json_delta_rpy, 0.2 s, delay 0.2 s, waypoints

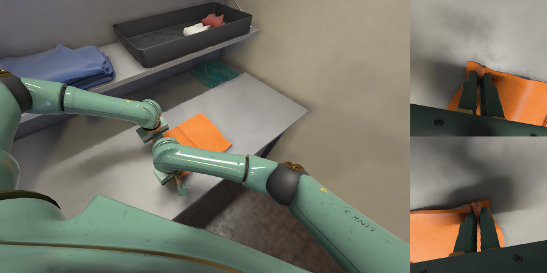R 300 193 18, 8 12 -99, -84 54 0, 7. L 430 340 18, 13 19 -97, 84 -54 1, 7. Base. Head 17 54. Camera 134 22 566, 56 17 -81, 30 -96 0

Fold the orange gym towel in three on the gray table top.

{"right": {"position": {"x": 6.0, "y": -3.8, "z": 18.7}, "rotation": {"roll": -0.2, "pitch": 0.5, "yaw": -0.8}}, "left": {"position": {"x": 6.1, "y": -3.2, "z": 16.6}, "rotation": {"roll": 0.1, "pitch": -0.1, "yaw": 0.3}}, "base": {"forward": -0.3, "left": 0.2, "turn_left": 0.0}}
